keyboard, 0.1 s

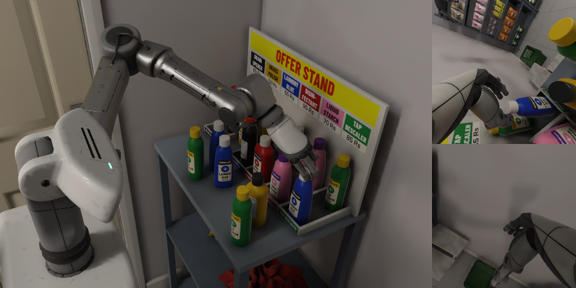R 387 390 165, 0 100 0, 89 0 45, 104, tips 9 -10 133, 25 112 135, 7 113 135, -11 113 131. L 220 636 797, 48 85 23, -44 0 90, 43, tips 14 -21 134, 26 -80 136, 7 -81 135, -11 -44 71. Base. Camera 826, 0 58 82, 100 0 0

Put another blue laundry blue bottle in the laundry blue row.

R> d1 L> d1 f6 x19 thumb 1 -3 0 index 0 3 0 middle 0 4 0
